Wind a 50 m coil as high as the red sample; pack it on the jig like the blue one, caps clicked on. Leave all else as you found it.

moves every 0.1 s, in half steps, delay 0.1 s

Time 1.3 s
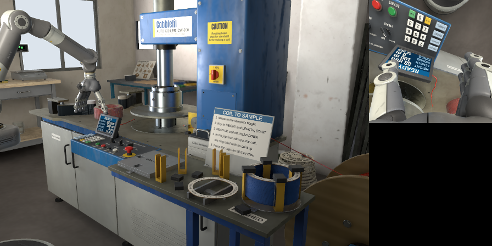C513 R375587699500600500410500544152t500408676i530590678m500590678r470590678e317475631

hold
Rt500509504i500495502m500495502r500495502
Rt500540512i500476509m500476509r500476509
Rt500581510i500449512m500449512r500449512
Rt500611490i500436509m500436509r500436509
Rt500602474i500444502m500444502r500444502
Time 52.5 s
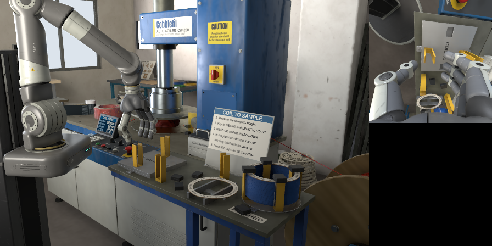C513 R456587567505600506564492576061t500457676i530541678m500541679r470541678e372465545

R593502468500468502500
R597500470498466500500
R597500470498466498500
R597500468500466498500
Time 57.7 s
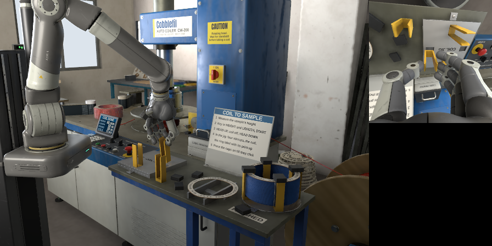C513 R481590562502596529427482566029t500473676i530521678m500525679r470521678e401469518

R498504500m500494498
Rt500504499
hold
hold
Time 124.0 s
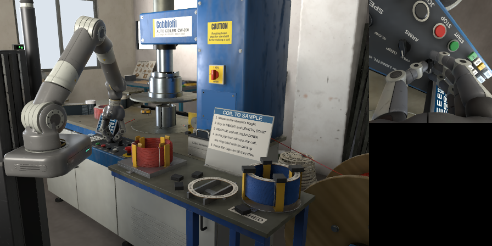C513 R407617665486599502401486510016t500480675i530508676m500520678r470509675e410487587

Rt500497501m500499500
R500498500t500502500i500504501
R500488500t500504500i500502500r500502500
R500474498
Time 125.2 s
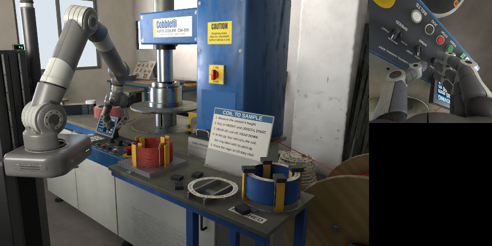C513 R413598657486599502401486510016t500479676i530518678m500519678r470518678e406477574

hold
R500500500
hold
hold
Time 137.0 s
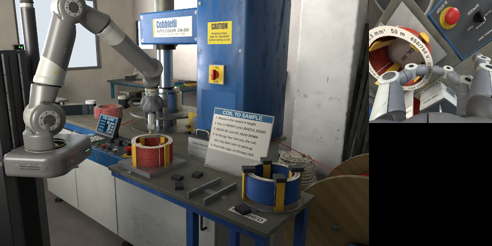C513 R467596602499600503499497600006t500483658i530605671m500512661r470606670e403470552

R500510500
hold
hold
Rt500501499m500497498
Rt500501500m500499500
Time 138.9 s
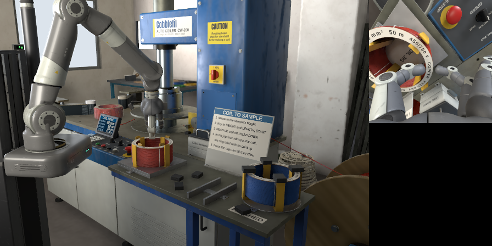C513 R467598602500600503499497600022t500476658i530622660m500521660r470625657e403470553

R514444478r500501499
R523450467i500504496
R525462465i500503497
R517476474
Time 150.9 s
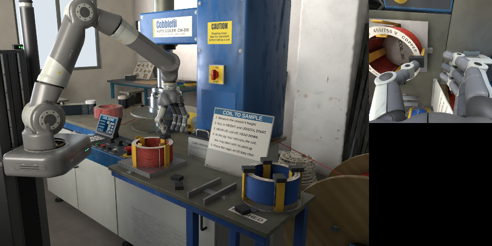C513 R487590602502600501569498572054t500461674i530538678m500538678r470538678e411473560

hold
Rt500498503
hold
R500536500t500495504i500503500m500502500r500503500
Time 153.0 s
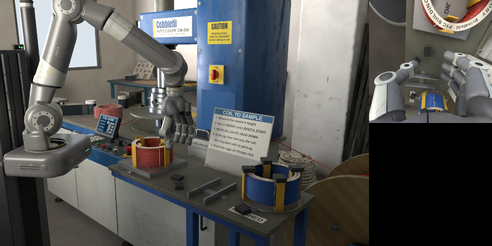C513 R494590545502600503557497582059t500457676i530540678m500540678r470540678e409470542

R500594496500496500500
R500572500
R500546500
R498522502
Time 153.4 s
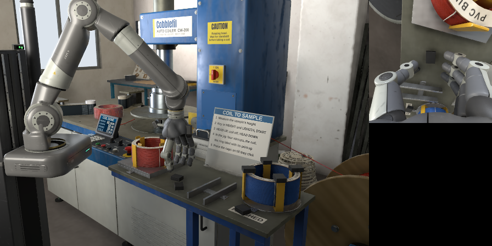C513 R495609543501600502555497584059t500457676i530540678m500540678r470540678e420474545

hold
R500500500500498500500
hold
hold
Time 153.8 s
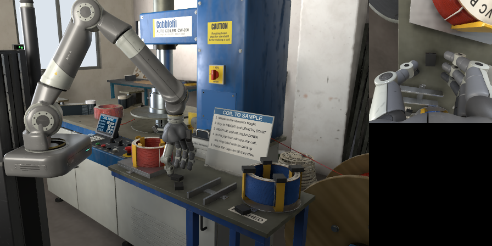C513 R495612543501600502554497584059t500457676i530540678m500540678r470540678e422475545

R500506502t500504500i500496500m500495500r500496500
R498514502t500512500i500488500m500487500r500488500
R498522500t500512500i500488500
R498528500t500512500i500488500m500487500r500488500
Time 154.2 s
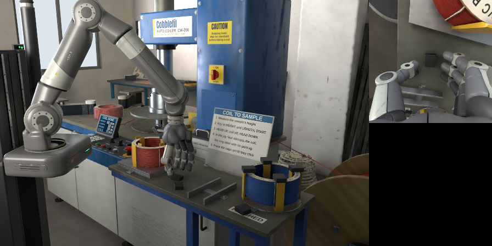C513 R495613543501600502554497584050t500461676i530536678m500535678r470536678e423476546

R500526500t500511500i500495500m500494500r500490500
R500518500t500505500i500495500m500495500r500495500
Ri500499500m500499500r500501500
Rt500503498i500498499m500496499r500500499
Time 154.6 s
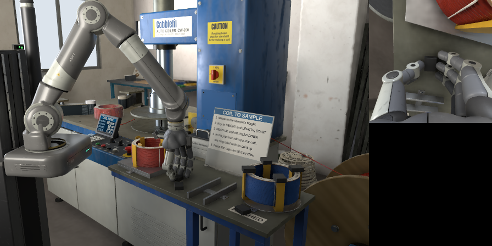C513 R495618543501600502554497584027t500473676i530525678m500524678r470523678e426478546

Rt500508497i500496499m500494498r500497499
Rt500511496i500495498m500492497r500495498
Rt500510497m500493498r500496499
Ri500497499m500491498r500497499
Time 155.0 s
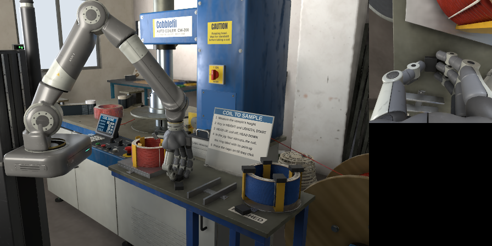C513 R495618543501600502554497584025t500475675i530521677m500524678r470521676e426478546

Rr500498500
hold
R500500502i500499500m500489497r500499500
R500488502
R500470500
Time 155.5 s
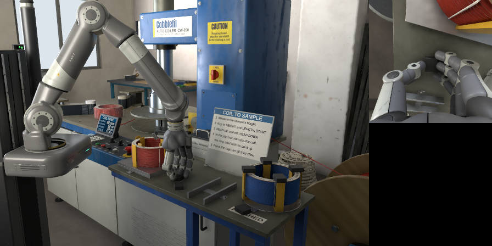C513 R495618543501600502554497584025t500476675i530518676m500525678r470518676e426478546

R500442500500504500500
R500418500500506500500
R498406500500506500500
R497404506500508500500
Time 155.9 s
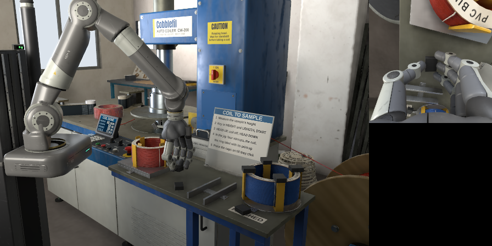C513 R494606543502600502556497583025t500477675i530518676m500525679r470518676e418473544

R487414526500510500500
R477428547500512502500
R467454568500512502500t500506498
R460480579500512500500
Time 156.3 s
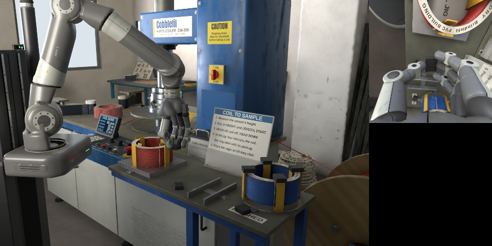C513 R491587549502600503562497578025t500477675i530518676m500525679r470518676e405468542

R458496579498510500500
R463502568500508502500
R479512544502506502500
R490520521
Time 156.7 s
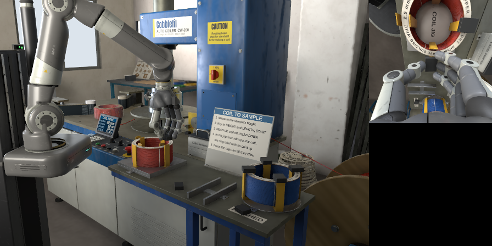C513 R483585565502600502568497573025t500477675i530518676m500525679r470518676e398467542

R497514506
R500504500500500500500
hold
R500500500
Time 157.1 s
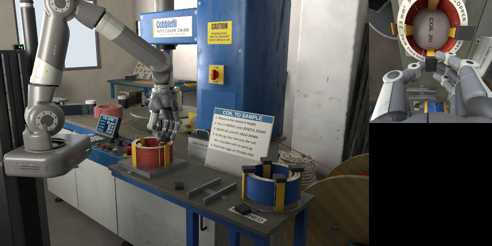C513 R481588568502600502569497572025t500477675i530518676m500525679r470518676e399467543

hold
R500504498504502500500
R502510498506504499500
R502514498
R500516500502500500500
R498516500
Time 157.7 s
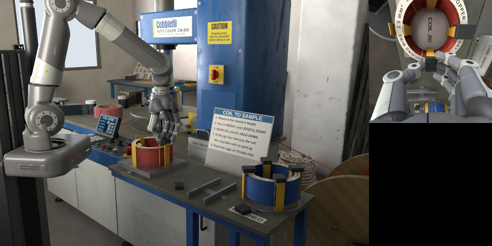C513 R482590568502600505570495571025t500477675i530518676m500525679r470518676e400467543

R498512498
R500506500
hold
Rm500488496
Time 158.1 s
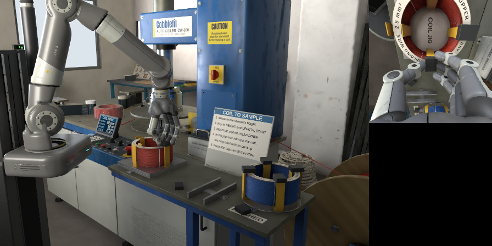C513 R481592568502600505570495571025t500477675i530518676m500525679r470518676e401468544

hold
Rt500504499m500491497
Rt500502500m500497500
Rt500499500i500501500m500501500r500501500
Rt500498500i500502500m500502500r500502500
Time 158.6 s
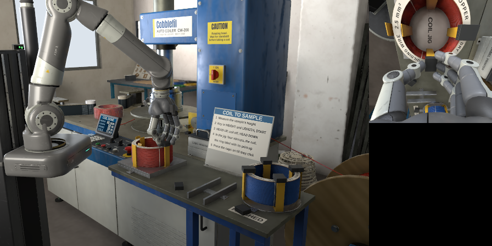C513 R481592568502600505570495571026t500476675i530518676m500525678r470518676e401468544

Rt500497500i500504500m500503500r500504500
Rt500496500i500505500m500504500r500505500
Rt500491500i500511501m500507500r500511501
Ri500511501r500510501
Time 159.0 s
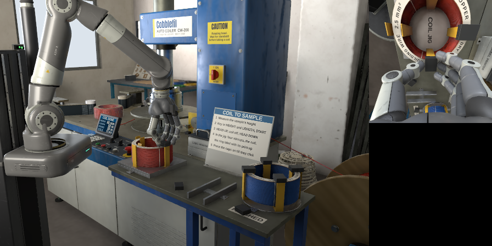C513 R482592568502600505570495571032t500473675i530521676m500528679r470522676e401468544

Ri500508501m500503499r500508501
Ri500505501
Rr500503501
hold
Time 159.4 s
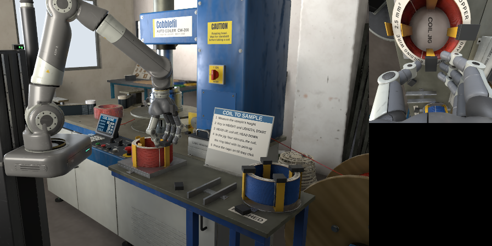C513 R482592568502600505570495571044t500465675i530532678m500533678r470532677e401468544

hold
R500488498
R500478500
R507474505
R514476515
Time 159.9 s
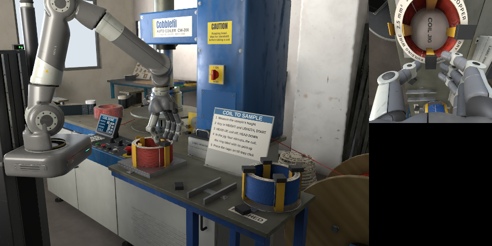C513 R482589568503600505570494571045t500465675i530533678m500533678r470533678e399467543

R523486526
R529498531
R522512522
R509522509
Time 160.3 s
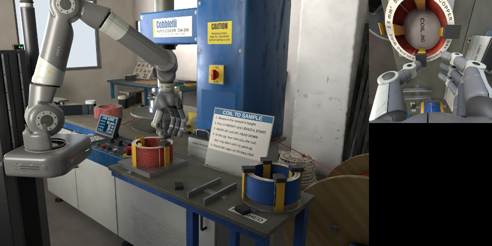C513 R487587574502600505570495571045t500465675i530533678m500533678r470533678e402468545

R502526502e512506515
R500528500
R500534502t500499501
R502540500t500498502
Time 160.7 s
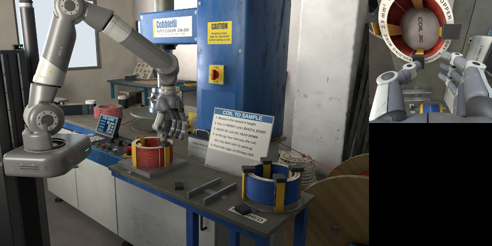C513 R487590574502600504570496571044t500466674i530533678m500533678r470533678e405469548

R502540502t500497503
Rt500497504
Rt500496505
hold
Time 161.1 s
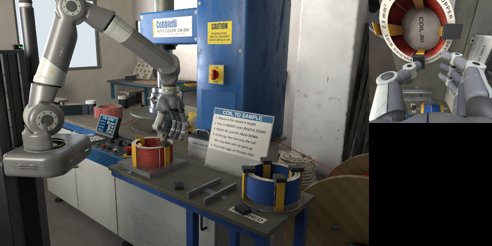C513 R487590574500600502571498571043t500467673i530533678m500533678r470533678e407470549

R502536502t500489505i500506500m500506500r500506500
R502526500t500486504i500507500m500507500r500507500
R500510500t500485504
R498488496t500485503
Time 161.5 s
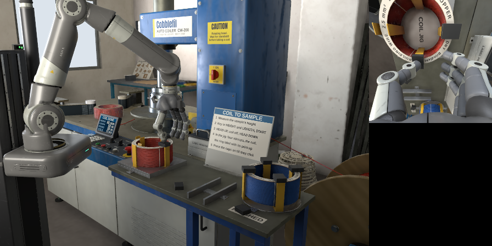C513 R488590574500600502571499571052t500463676i530538678m500538678r470538678e407470549

R499470488508502495500t500487502
R505468469506510495500t500496500
R508484447502516498500t500504498
R514496424500522500500t500507498
